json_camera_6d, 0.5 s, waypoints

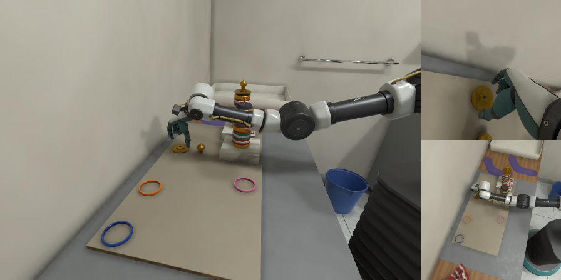R -124 1 849, -2 89 45, -79 -29 54, 50, tips 15 0 125, 15 87 121, 6 43 74, -10 40 66, -21 39 60. Base. Camera 438, 2 -89 -45
{"arm": {"position": [-0.124, 0.001, 0.849], "rotation": [-0.615, 0.349, -0.707, -0.788, -0.289, 0.543], "gripper": 0.050, "thumb": [0.015, 0.000, 0.125], "index": [0.015, 0.087, 0.121], "middle": [0.006, 0.043, 0.074], "ring": [-0.010, 0.040, 0.066], "little": [-0.021, 0.039, 0.060]}, "base": [0.000, 0.000, 0.000]}

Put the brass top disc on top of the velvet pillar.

{"arm": {"position": [-0.124, 0.025, 0.861], "rotation": [-0.615, 0.349, -0.707, -0.788, -0.289, 0.543], "gripper": 0.025, "thumb": [0.016, 0.017, 0.109], "index": [0.017, 0.074, 0.107], "middle": [0.006, 0.044, 0.075], "ring": [-0.010, 0.041, 0.066], "little": [-0.021, 0.040, 0.059]}, "base": [0.000, 0.000, 0.000]}
